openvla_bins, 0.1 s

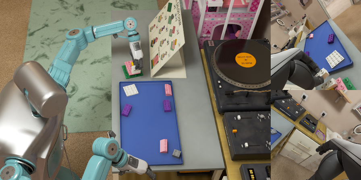R 5 317 1350, -2 63 78, 98 15 -10, 96, tips 15 -12 123, 21 106 124, 4 106 125. L 3 -126 1901, 0 65 76, -39 -70 60, 10, tips 15 -34 124, 19 -59 125, 4 -59 125. Base. Camera 1500, 2 -63 -78

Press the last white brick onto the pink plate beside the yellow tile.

128 128 128 128 128 128 255 128 128 128 128 128 128 128 128 128 124 117 140 128 133 134 0 128 128 128 128 128 128 128 128 128 128 128 128
